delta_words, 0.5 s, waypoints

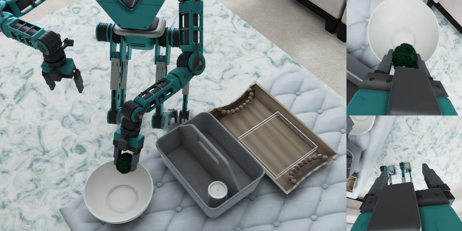R -433 1081 954, 0 100 0, -99 0 17, 94. L -240 1272 748, -21 87 -45, -91 0 42, 58. Camera 1430, -4 80 60, 100 5 0

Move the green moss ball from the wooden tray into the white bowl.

R right 0 L left 5 down 38 near 7 tipaway 0 close 3
